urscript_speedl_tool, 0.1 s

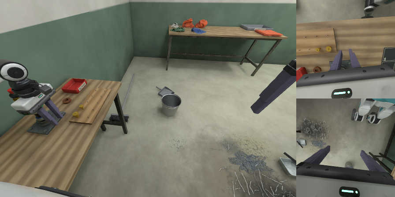R 361 223 180, 0 100 0, -98 0 21, 128. L -434 435 305, 0 100 -2, -5 -2 -100, 28. Base. Camera 548, 0 70 72, 100 0 0

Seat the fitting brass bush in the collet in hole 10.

speedl(in_tool([0.000, 0.000, 0.000, 0.00, 0.00, 0.00]), a=5) # right
rq_move(0) # right
speedl(in_tool([0.023, -0.227, 0.001, 0.00, 0.00, 0.00]), a=5) # left
rq_move(200) # left
set_base([0.000, 0.000, 0.00])
